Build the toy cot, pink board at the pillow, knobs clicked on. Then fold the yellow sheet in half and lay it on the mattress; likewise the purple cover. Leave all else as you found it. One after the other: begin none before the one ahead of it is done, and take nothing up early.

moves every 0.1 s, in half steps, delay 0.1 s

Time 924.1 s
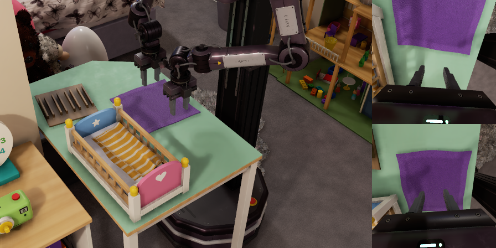C541 R477777628500600500579500561045e485695705 L504780591500600500579500561045e589702570

R539534588 L541522589500502500500
R539532584500502500500 L538522586
R537528578 L537520578
R530522562 L530516562502502501500
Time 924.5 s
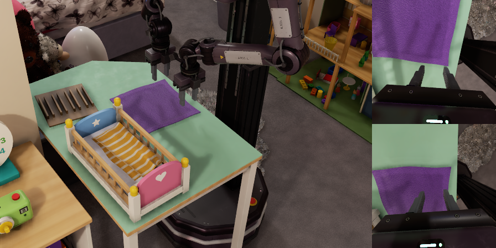C541 R485784647500600500580500560045e473680719 L512785611500600499580501560045e585703565

R519516543 L520510541
R510508521 L510504521
hold
hold
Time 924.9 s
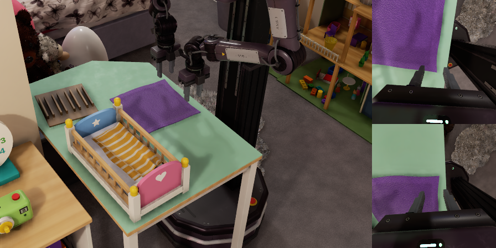C541 R489787655500600499580500560045e471675722 L515787619500600499580501560045e583704566

hold
hold
R501500498 L503500499
R500500496
hold
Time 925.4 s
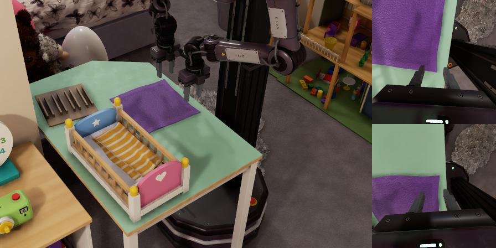C541 R489787655500600499580500560045e471675722 L515787618500600500580500560045e583704566

hold
hold
R506514501500504500500 L503514499500502500500
R507532504500508500500 L503532499500506500500
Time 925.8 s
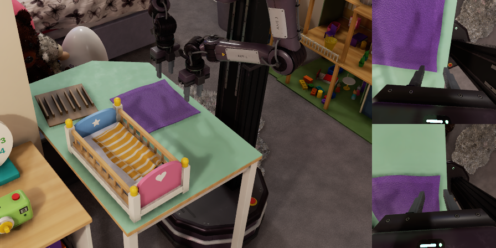C541 R488787654500600500580500560045e471675722 L515787618500600500580500560045e583704566

R507544504500508500500 L501544498500508500500
R507550504502506501500 L501550498500506500500
R506544501 L501544498
R504532500499502502492 L501534498500502500492
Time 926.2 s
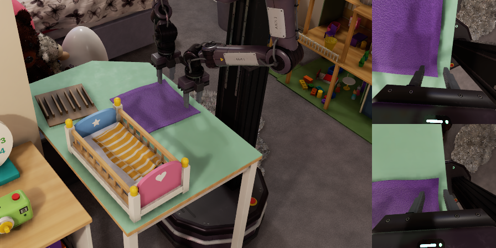C541 R490797655500600500583500556045e475680719 L515796618500600500583500556045e581704569

R502516501 L501518498
R500506500500500500485 L499506497502500501485
R496506498 L496506496
R502506501502500496487 L494506495500500500477
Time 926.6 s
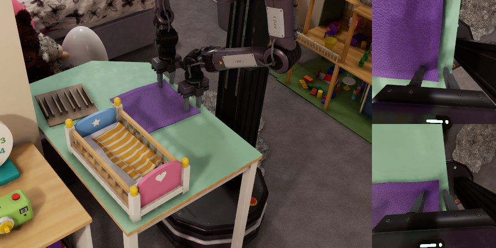C541 R489800654498600499584502555035e476682718 L515800618500600500583500555045e580705570

R502506501 L491506491500500500500
R502506501502498496490 L487506489500500500470
R500506500502498496490 L486506488
R504506502502498496493 L494506495501500498490
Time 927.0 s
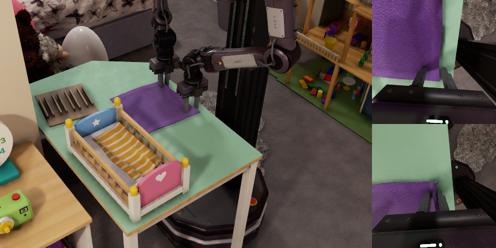C541 R487800653498600499584502554014e475683717 L514800617499600499583501555030e579705570

R500506500501500498493 L503506499501502498492
R504506502 L501506498501502498493
R500506500 L499506497501500498493
R498506499 L497506496500500500492
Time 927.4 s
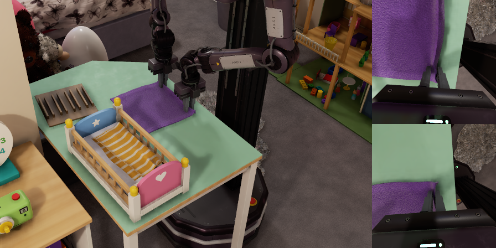C541 R486800653499600499584501555005e475683717 L512800616500600500583501555014e579705570

R498506499501500498490 L495506493500500500490
R496506498 L495506493500500500490
L495506493500500500490
L501506498501500498494
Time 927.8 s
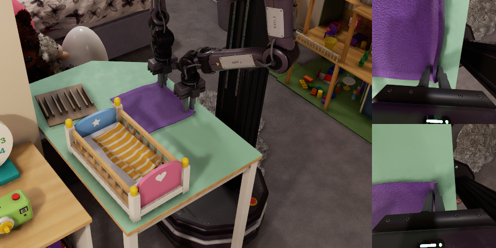C541 R486800652500600499584501555004e475683717 L511800615500600500583501555011e578705570

hold
L504506500
hold
hold
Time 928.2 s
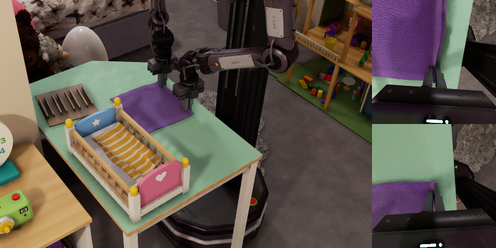C541 R486800652500600500584500555004e475683717 L511800615500600500583500556006e578705570

hold
hold
hold
R494486495 L501486498
R488464492 L495464493500502500490
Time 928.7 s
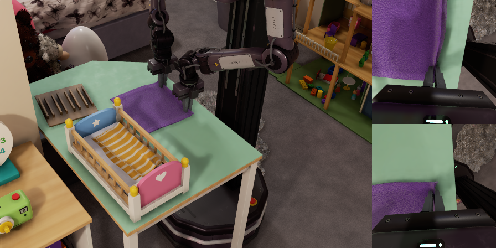C541 R486800652500600500584500555004e475683717 L511800615500600500583500556004e578705570

R480448486499500502500 L482446487499500502500
R475440483498498504500 L476440481498500504500
R474448480 L475448479498500504500
R472460480498500504500 L473462478496500503500
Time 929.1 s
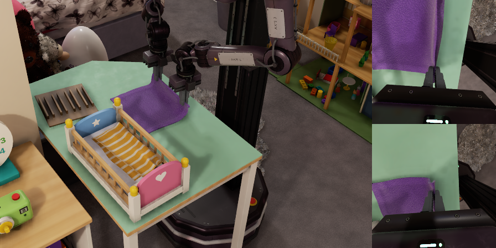C541 R481789649499600498583502555004e472679719 L506788612498600499583502555004e580705567

R459468471496500507500 L460470472496500504500
R445474462496500507500 L445476462497500505500
R437486456496500507500 L437488456497500505500
R435500455496500507500 L437500456496500507500
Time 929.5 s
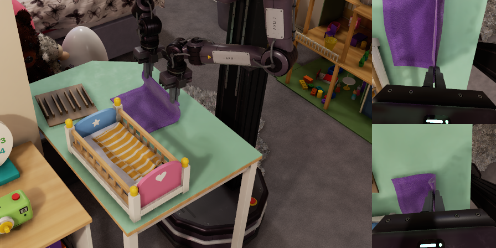C541 R472783643495600496583506555004e471679719 L498783606495600497583506555004e577705566

R441514457497500505500 L441514457495500506500
R447524463497500505500 L446524460496500504500
R453534468 L454534466497500505500
R462540472498500504500 L462540472
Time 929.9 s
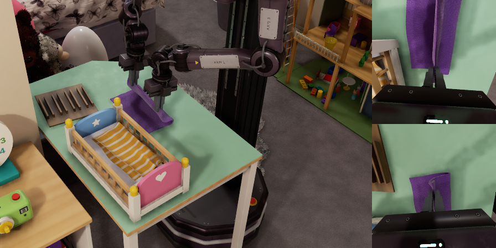C541 R457786633491599494583510555004e470685712 L483786596492599494583510555004e569706567

R473538478 L471540477
R478532485498500504500 L481532484499500502500
R488518492 L491518491
hold
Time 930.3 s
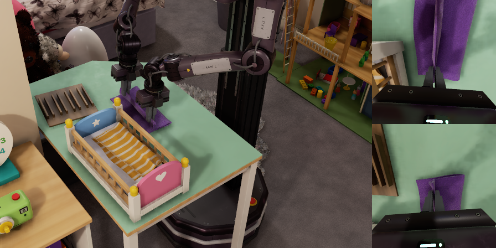C541 R451794629490599494583512555004e469690705 L477794592491599494583511555004e562707569

hold
hold
hold
hold
R502500501
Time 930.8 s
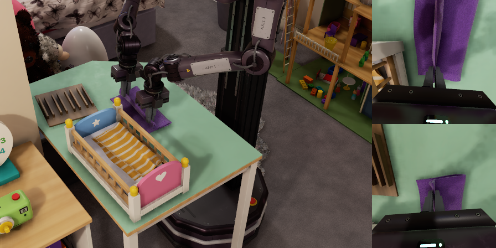C541 R451795629490599493583512555004e469690705 L477795591490599494583512555004e562707569

hold
hold
R502498501
hold
hold
R502500501500500500516 L503500499499500502516
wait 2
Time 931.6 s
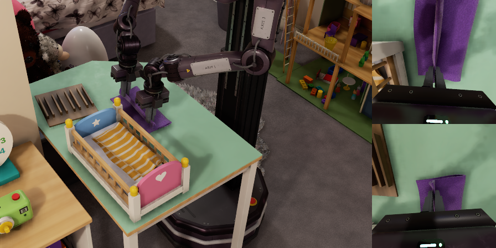C541 R451795629490599493583512555004e469690705 L477795591490599494583512555004e562707569

hold
L500498500500500500500
hold
R499498497500500500515 L499498497500500500515
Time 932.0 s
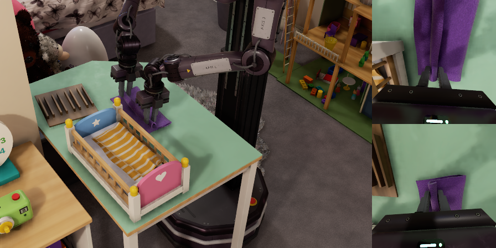C541 R451795629490599494583512555020e469690705 L477795591490599493583512555020e562706568

R494498495 L494500495
R489496490500500500511 L488498492500500500511
R486496488 L486496488
R484492488 L487492487
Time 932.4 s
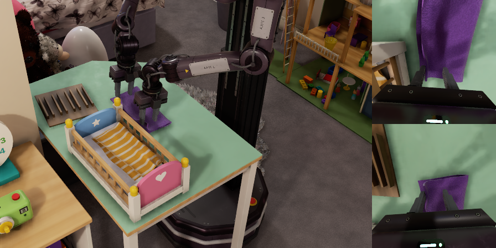C541 R449794628490599493583512555045e468691704 L475794590490599493583512555045e560706569

R487486489 L487486489
R496478496 L494478495
R504470502 L505470503
R522474513501500498500 L524474514502500496500
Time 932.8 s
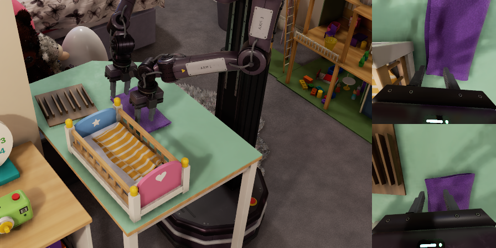C541 R446792626490599494583512555045e468691703 L472792588490599493583512555045e559706569

R544486528503500495500 L542488527505500494500
R558500540506500492500 L557500539506500492500
R566508546507500490500 L566508546506500492500
R562510542507500490500 L564510543504500491500
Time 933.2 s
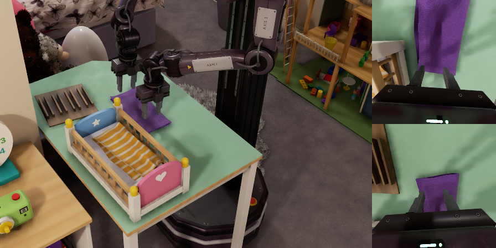C541 R454789631494600496583507555045e470689708 L480788594494600496583507555045e565707570

R549508531506500492500 L551508532504500493500
R531504518 L531504519504500496500
R514500507
hold
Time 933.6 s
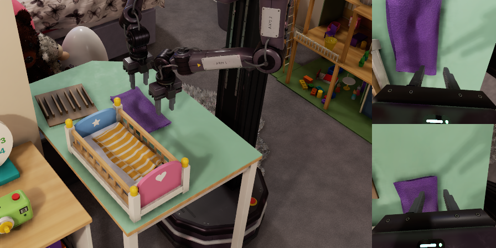C541 R465790639500600500584501555045e472687711 L490790601500600500583500555045e571706572

hold
hold
R503520499500500500503 L503520499500500500503
R503540499 L503540499e488502512
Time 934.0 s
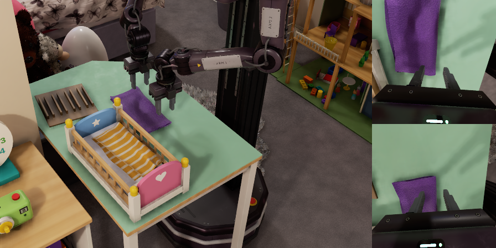C541 R465790639500600500583500555045e472687711 L490790601500600500584500555045e571706572

R503544499 L503544499
R501538498500500500492 L501538498500498500494
R501524498 L499522497
R499508497500500500483 L499508497499500502483
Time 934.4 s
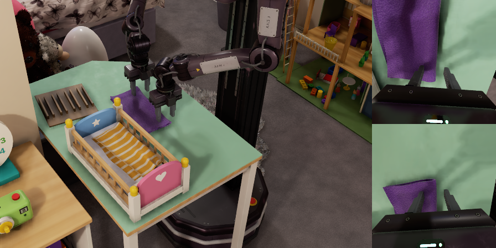C541 R465799639500600500583500555048e473690708 L490799601500600500583500555048e568707574

R498506495 L496508496
R497506496501500498481 L501506498501502498491
R503506499 L499506497
R504506500502498496490 L501506498501500498490
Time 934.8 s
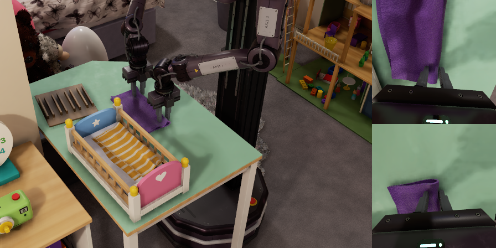C541 R463800637499600499584501555024e472690707 L488800600499600499583501555024e567707574

R501506498 L498506495501500498490
R495506497501500498492 L497506492501500498492
R493506496 L494506490500500500492
R495506497 L494506490500500500500
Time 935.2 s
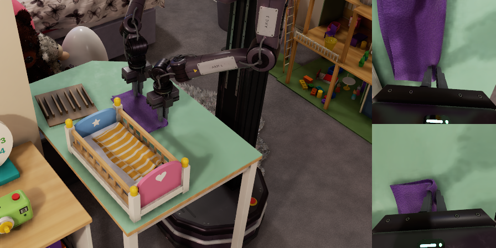C541 R463799637500600500583500555008e472691706 L488799600500600500583500555009e566707574

R493506496 L492506489
R491506496 L492506489
R489508495 L492506489
R489508495 L492506489
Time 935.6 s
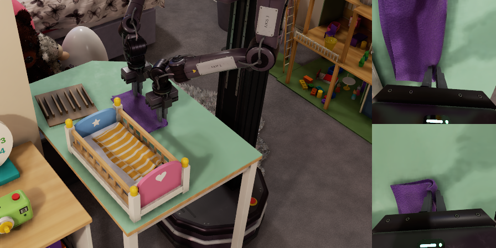C541 R462799636501600500583499555008e472692705 L487799600500600500584500555008e565707575

R489506495
hold
hold
hold
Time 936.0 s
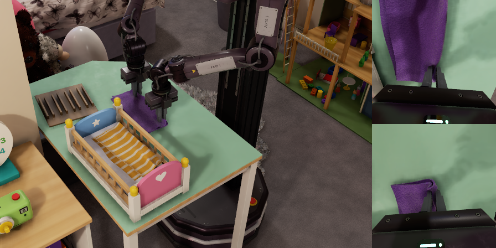C541 R462799636501600500583499556008e472692704 L487799599500600500584499555008e565707575

R487486494497502505500 L492486489498500504500
R485464490496502507500 L489464486495500506500
R487442489496500509500 L490444484494498508500
R490424488493500510500 L491426487493500510500
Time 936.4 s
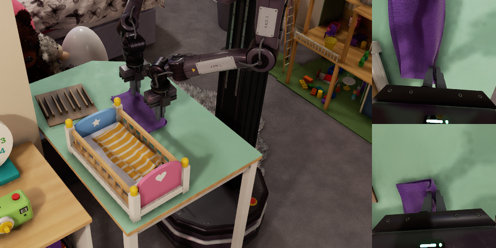C541 R460796635499600499584502555007e471691706 L485796598499600499583502555005e566707573

R497418483493500510500 L499418484493500510500
R502418474493498510500e503486517 L503416477493498510500
R506420461495496511500e508500506 L511418463493496510500
R516422445495496511500 L521422448493496510500
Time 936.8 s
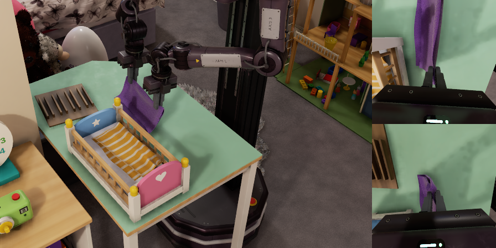C541 R458779631492599494583511555007e471686712 L484778594491599494582511556005e572706566

R525426432493494510500 L533428438493494510500
R530428426492492512500 L539430430493494510500
R532432422492492512500 L542432427493494510500
R530434421493494510500 L538434427491492509500
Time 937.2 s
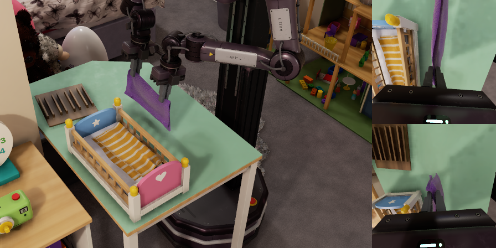C541 R463762617484598488579520558007e474690708 L490762581484598488579520558005e583701556

R521438417494494508500 L528440420491494509500
R512446412495496506500 L516448417494496508500
R500462418497498505500 L505462422
R492474427 L493474428497498501500
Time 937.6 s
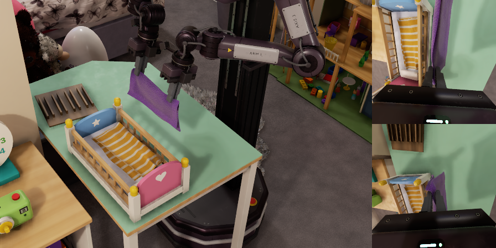C541 R467748598478596482575528560007e482701693 L496748563478596482575528560005e597696554

R482484433 L483484431
R475490434 L475490432
R459494429501500498500 L462494428501498498500
R446496424 L449496423
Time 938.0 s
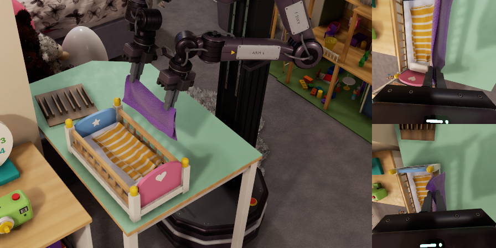C541 R464744582477596482574529560007e485706675 L493744547478596482574529560005e594700572

R437500429502500496500 L435500428502500496500
R429504436503500495500 L428504433503500495500
R427506440503500495500 L425504439503500495500
R426504441502500496500 L428504442502500496500
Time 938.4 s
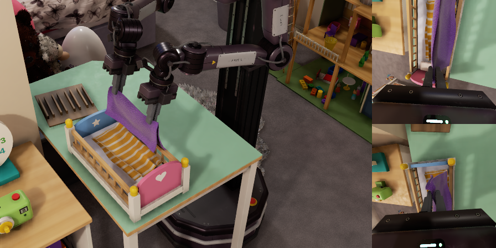C541 R450745566481597484575525561007e482706656 L479745531481597484575525562005e572707575

R427504444504500497500 L430504443502500496500
R434508449504500497500 L434508448504500497500
R451522463502500496500 L451520463504500497500
R470536479503500495500 L473536478502500496500
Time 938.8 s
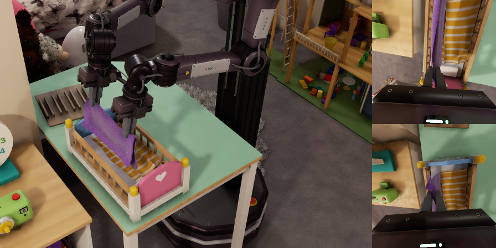C541 R434747552484598487576520562007e471699641 L463747518484598487576521562005e552705567

R492548498503500495500 L496548496503498495500
R510554512502500496500 L511552510504498496500
R521554521504500496500 L522552520504500496500
R526550524505500494500 L529550523505500494500
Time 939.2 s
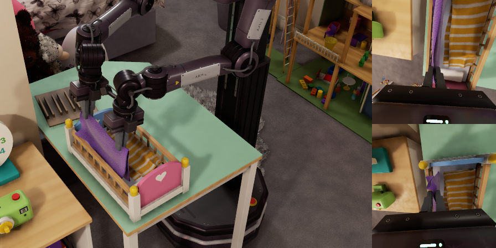C541 R430755550488599490576516562007e466696638 L460755515488599490576516563005e547704564

R531546527505500494500 L531548524505500494500
R532544529505500494500 L531544527505500494500
R532540529505500494500 L533540528505500494500
R532538529505500494500 L533538528505500494500
